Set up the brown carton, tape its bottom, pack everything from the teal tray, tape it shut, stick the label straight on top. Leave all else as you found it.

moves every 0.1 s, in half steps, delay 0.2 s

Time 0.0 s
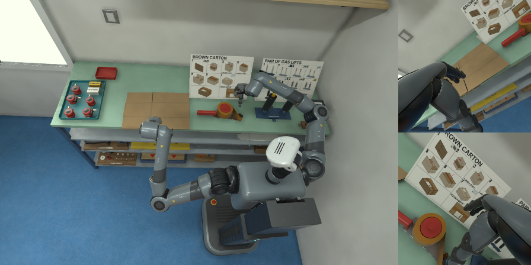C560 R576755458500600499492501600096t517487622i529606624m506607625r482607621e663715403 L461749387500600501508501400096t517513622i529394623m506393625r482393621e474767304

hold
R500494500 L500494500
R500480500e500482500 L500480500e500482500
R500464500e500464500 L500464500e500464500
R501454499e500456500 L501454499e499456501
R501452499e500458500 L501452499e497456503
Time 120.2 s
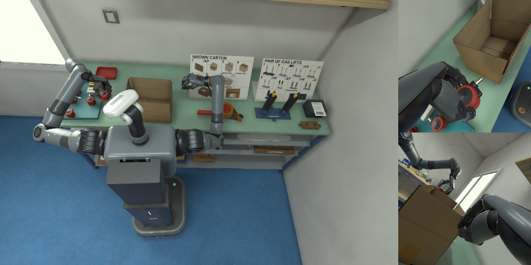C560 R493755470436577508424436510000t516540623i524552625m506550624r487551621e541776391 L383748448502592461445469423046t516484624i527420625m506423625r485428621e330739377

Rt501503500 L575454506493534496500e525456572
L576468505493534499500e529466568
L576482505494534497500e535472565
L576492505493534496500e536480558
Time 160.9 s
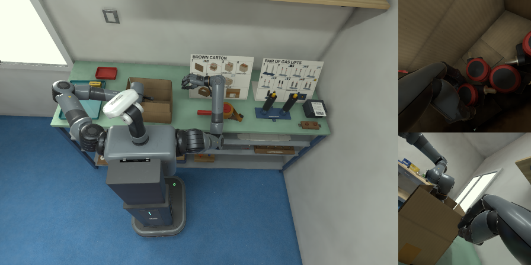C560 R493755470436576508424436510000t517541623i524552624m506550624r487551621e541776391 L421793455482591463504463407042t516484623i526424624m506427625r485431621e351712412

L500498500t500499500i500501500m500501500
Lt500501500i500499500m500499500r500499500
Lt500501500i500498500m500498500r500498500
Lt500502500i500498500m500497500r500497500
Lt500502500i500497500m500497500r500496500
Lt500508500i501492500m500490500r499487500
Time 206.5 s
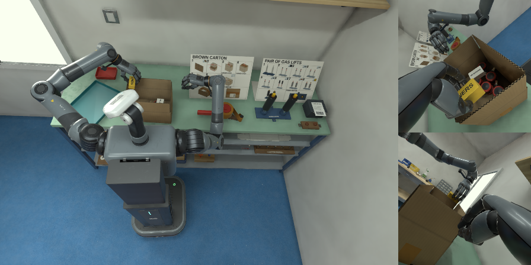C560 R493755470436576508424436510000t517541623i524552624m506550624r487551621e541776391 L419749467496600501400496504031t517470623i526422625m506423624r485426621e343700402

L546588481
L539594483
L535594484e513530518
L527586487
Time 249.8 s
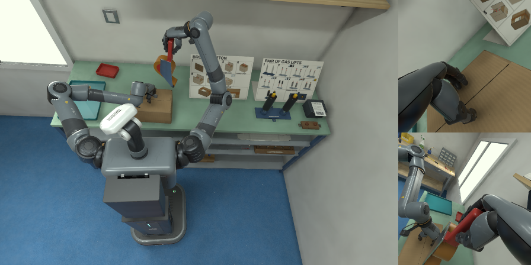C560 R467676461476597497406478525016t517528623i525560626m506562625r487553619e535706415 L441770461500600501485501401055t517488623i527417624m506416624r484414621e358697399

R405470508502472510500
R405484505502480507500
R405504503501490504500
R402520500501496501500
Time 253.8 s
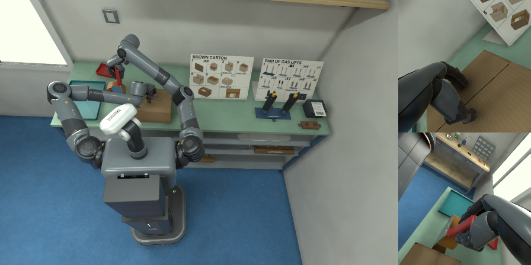C560 R403727458503599488400504506016t517527624i525559625m506562625r487551619e493715420 L441770461500600500484501401055t517488623i527417624m506415624r484414621e358698399

R506492500500500492500
R510482498500500486500
R508468500500500486500
R507458501
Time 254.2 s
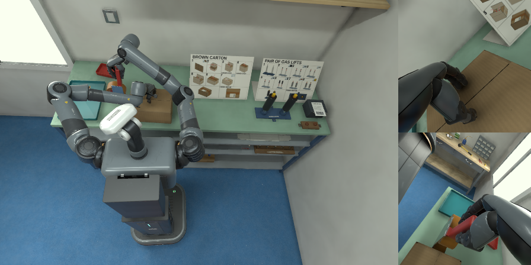C560 R403725457505599488400506506017t517528624i525560625m506563625r487550619e492713420 L441770461501600501484501401055t517488623i527417624m506415624r484414621e358697399

R507458501501500496500
R507464501501500501500
R509476503500502511500
R510482501502504518500
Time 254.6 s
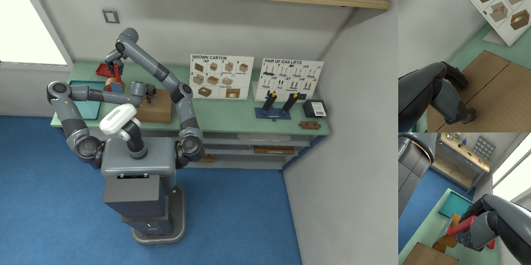C560 R404717457503599488400504506017t517529623i525561626m506563625r487550619e492709419 L441770461500600500484501401055t517488623i527417624m506415624r484414621e358698399

R510476504502504516500
R509466503
R513472501500500503500
R518484501t505531488i498473487m500488495r500499500
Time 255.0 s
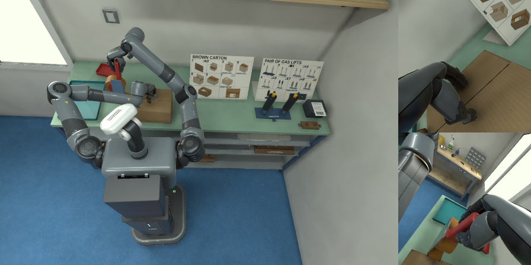C560 R406711457492599490401493509016t517529623i525560626m506563625r487550619e497711420 L441770461500600501484501401055t517488623i527417624m506416624r484414621e358697399

R523498503
R520510503
R513516504
R507516504500500503500
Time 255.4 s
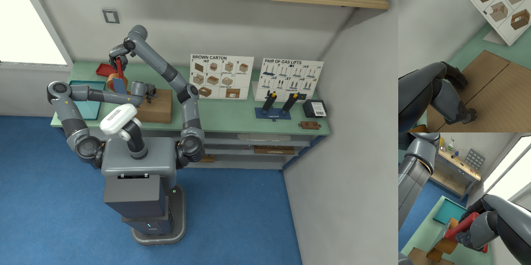C560 R410711457492599490401493509016t517529623i525560626m506562625r487550619e500713421 L441770461500600501484501401055t517488623i527417624m506415624r484414621e358698399

R503510503
hold
hold
R500500503
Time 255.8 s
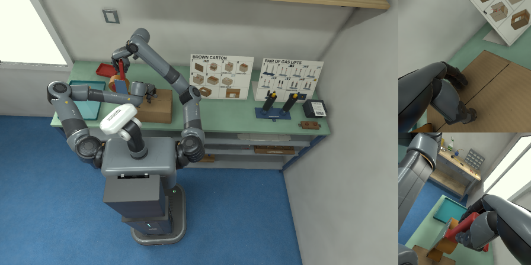C560 R411713457491599490401492509016t517529623i525560626m506562625r487550619e502715421 L441770461500600501484501401055t517488623i527417624m506415624r484414621e358697399

R500504503
R501506504501502501500
R500508506
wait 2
R504508504500502500500 L497508497
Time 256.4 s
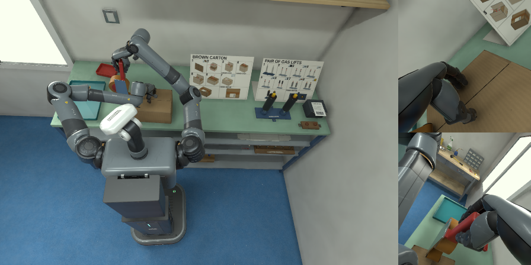C560 R411713457490599491401491509016t517529623i525560626m506563625r487550619e502716421 L441770461500600501485501401055t517488623i527417624m506415624r484414621e358698399

R510508504501502501500 L497496494496502501500
R518508504500502503500 L493486479496510501500
R525510503499502504500e534514500 L490478459496520501500t500502500i500499500
R533510498500500506500e540518500 L487480439494528503500
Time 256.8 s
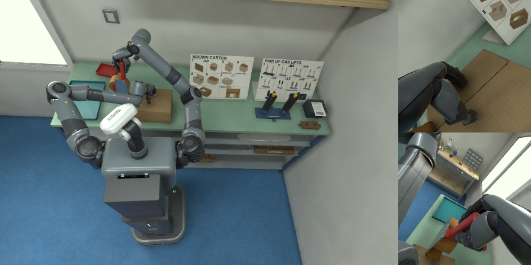C560 R413713458489599491401490511016t517529623i525560626m506562625r487550619e504717421 L441769459500600499481498402060t517491623i527415625m506414625r484414621e356696398

R537510500 L484486428492532503500m500499500
R540508502499500504500 L482490427492536503500e461480454
R544508504500500506500 L477492432492536503500e464478451
R557508502499500507500 L464494448493536502500
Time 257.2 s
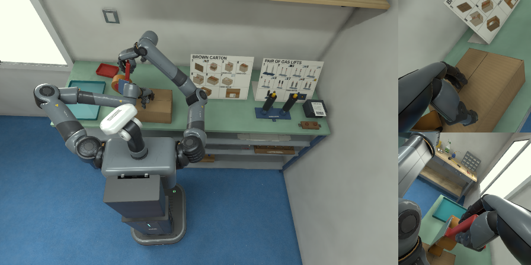C560 R420714457485598491402486511016t517528624i525560625m506562625r487550619e512720421 L437765444497600495458494409062t517492623i527414625m506414625r484414621e348692389

R569508498499500507500 L451492467494536500500
R578508498500500508500 L439494482497536500500
R583508500499498510500 L432496490497538500500
R583508500499498510500 L429498492497536500500
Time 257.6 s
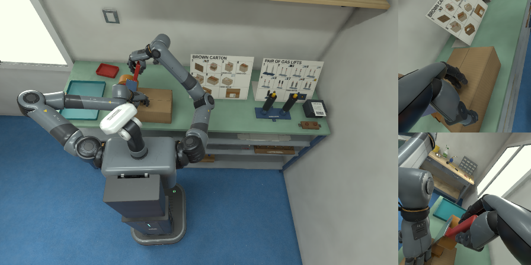C560 R436715457476597492403477511016t517528624i525560625m506562625r487550619e524727418 L425764435494600494432491427062t517492623i527414625m506414625r484414621e339690375

R583508498499500507500 L433496497499536499500
R579508499499500507500 L448500508501534493500
R574508499499498507500 L466506523504530487500
R569510501499498507500 L482512538507526482500
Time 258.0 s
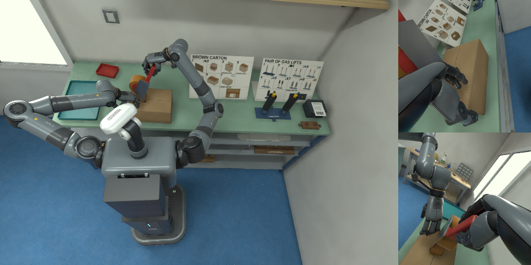C560 R452716457470595492405471511016t517528624i525560625m506562625r487550619e536735412 L413764435495600496417494445062t517492623i527414625m506414625r484414621e333691364

R565510502499500507500 L492514548510524476500
R564508501499500507500 L496516550510522473500
R562508499500500506500 L498516548510522473500
R562508499500500506500 L498516551510522473500
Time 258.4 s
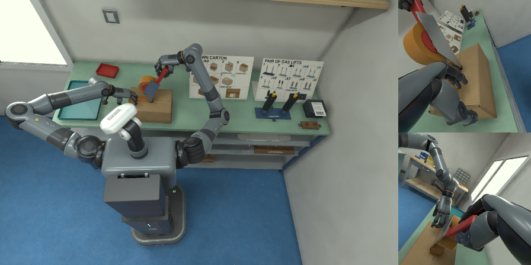C560 R466717457463592491407464510016t517528624i525560625m506562625r487550619e544740406 L411766445512599502408512462062t517492623i527414625m506413625r484414621e333695368

R562510499499498507500 L499516550510522473500
R565512499500498508500 L502516544510520476500
R565512499500500508500 L503516534507516482500
R568514499499500510500 L506516517504508490500e506536520
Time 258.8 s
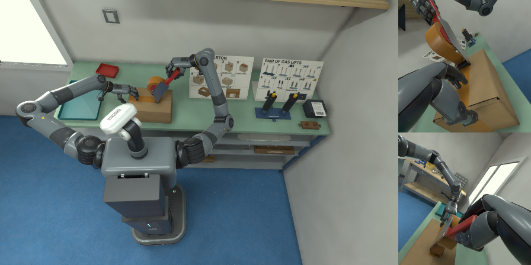C560 R480719457456590492410457510016t517528624i525560625m506562625r487550619e550744400 L411770456532595506408533478062t517492623i527414625m506413625r484414621e335706376

R571516499499498510500 L510516504e500528506
R572516498500498511500 L511516500
R569518498500500511500 L510514498500500500500
R565520499499500516500 L510512498e501512504
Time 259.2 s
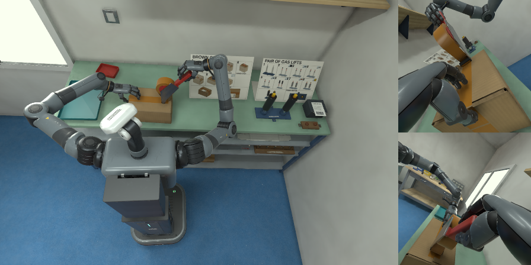C560 R495722456447585492415448509016t517528624i525560625m506562625r487550619e554749394 L413773458536593507409537482063t517493623i527414625m506413625r484414621e336712379

R558522501499500518500 L508510500e499520499
R547526501499500524500 L507510498
R538530501500502531500 Lt500496501
R533532501499502535500 Lt501495501
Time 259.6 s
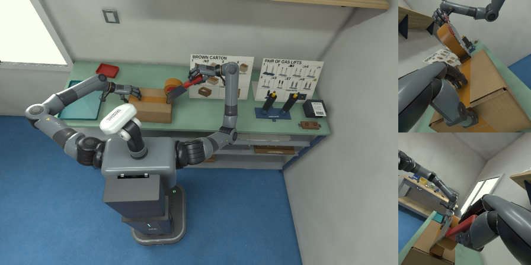C560 R508727456432573492427433510016t517528624i525560625m506562625r487550619e555755388 L414774458537593507409537482065t516496623i527414625m506414624r484414621e336714379

R533532501499502535500i498473487m500490495
R533530501500502537500 Lt501494500
R531530502500502537500 Lt501494500m500500501
R530530501500502537500 Lt501494500
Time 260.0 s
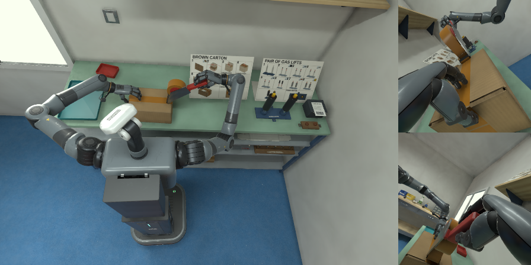C560 R514733456416554494445417511016t517528624i525560625m506562625r487550619e551765383 L414774458537593507409537482065t516495624i527414625m506413624r484414621e336715379

R528528500500502537500e479528485 Lt501493500
R528524500500500534500e481522488
R523520500500500528500t504530489i498472486m500489495 Lm500501501
R511512500 Lm500502501
